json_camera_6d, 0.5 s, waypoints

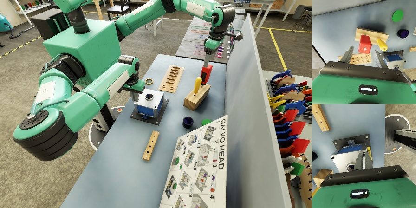R -109 -26 746, 3 66 75, -94 -23 24, 8. L 275 -221 731, 2 65 76, -63 60 -49, 65. Base. Camera 666, -3 -66 -75
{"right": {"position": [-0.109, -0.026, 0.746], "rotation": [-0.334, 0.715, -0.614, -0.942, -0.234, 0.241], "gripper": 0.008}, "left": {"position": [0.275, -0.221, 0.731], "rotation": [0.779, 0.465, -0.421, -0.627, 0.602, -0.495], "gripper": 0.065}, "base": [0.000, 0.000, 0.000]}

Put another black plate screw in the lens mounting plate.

{"right": {"position": [-0.108, -0.018, 0.755], "rotation": [-0.330, 0.715, -0.617, -0.943, -0.229, 0.240], "gripper": 0.000}, "left": {"position": [0.274, -0.221, 0.731], "rotation": [0.779, 0.465, -0.421, -0.627, 0.602, -0.494], "gripper": 0.065}, "base": [0.000, 0.000, 0.000]}
